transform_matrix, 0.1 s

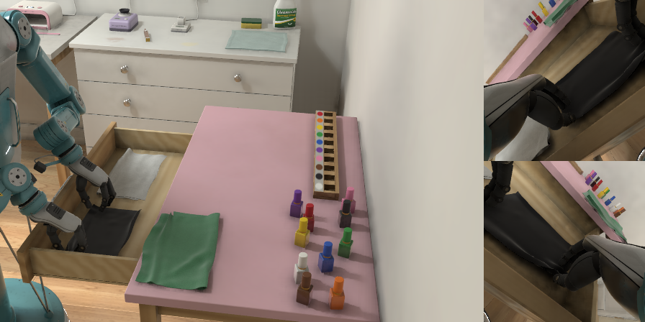R 349 -94 683, -3 0 -100, 100 2 -3, 19, tips 15 30 124, 21 65 125, 4 63 125. L 345 98 682, -3 0 -100, -100 -2 3, 21, tips 15 -30 124, 21 -65 126, 4 -65 125. Base. Camera 877 -1088 1560, -10 86 -51, 99 14 3
right matrix: -0.020 0.999 -0.031 0.349 1.000 0.020 -0.001 -0.094 -0.001 -0.031 -1.000 0.683; gripper: 0.019; thumb: 0.015 0.030 0.124; index: 0.021 0.065 0.125; middle: 0.004 0.063 0.125
left matrix: 0.017 -0.999 -0.035 0.345 -1.000 -0.017 0.000 0.098 -0.001 0.035 -0.999 0.682; gripper: 0.021; thumb: 0.015 -0.030 0.124; index: 0.021 -0.065 0.126; middle: 0.004 -0.065 0.125
base: 0.000 0.000 0.000

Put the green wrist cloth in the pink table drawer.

right matrix: -0.020 0.997 -0.077 0.347 1.000 0.020 -0.002 -0.093 -0.001 -0.077 -0.997 0.684; gripper: 0.028; thumb: 0.015 0.026 0.124; index: 0.021 0.068 0.125; middle: 0.004 0.068 0.125
left matrix: 0.017 -0.997 -0.079 0.343 -1.000 -0.017 -0.001 0.098 0.000 0.079 -0.997 0.684; gripper: 0.027; thumb: 0.015 -0.026 0.125; index: 0.021 -0.068 0.126; middle: 0.004 -0.069 0.125
